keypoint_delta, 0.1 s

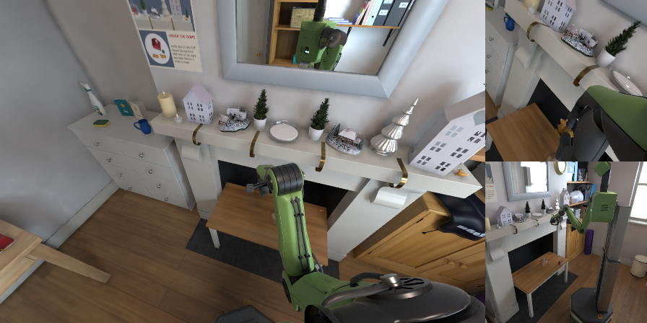R 65 504 374, -5 100 5, -9 -6 99, 2, tips 18 34 106, 18 57 108, 6 45 65, -10 42 57. Base. Head -14 45. Camera 1207, 0 70 71, 100 0 0

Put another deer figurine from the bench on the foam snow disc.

R512484527502501503505502494t500503498i501495497m500500500r500500500 B500500500 E500500
